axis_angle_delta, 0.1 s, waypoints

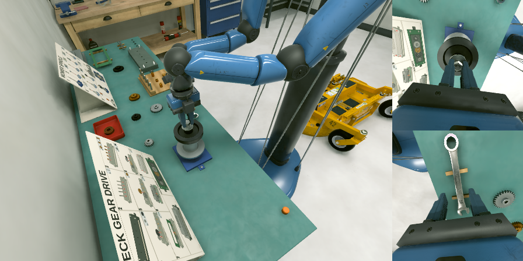R 421 -279 77, 0 0 -100, 100 1 0, 50. L 546 2 199, 0 0 -100, -100 5 0, 18. Base. Camera 720 439 673, -28 -60 -75, -87 49 -7

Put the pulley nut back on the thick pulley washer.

right position: 0.0 0.0 0.0; rotation: -0.07 -0.18 0.98 0.4
left position: 0.0 0.0 -0.4; rotation: -0.08 -0.73 -0.68 0.2; gripper: 0.0
base: 0.0 0.0 0.0
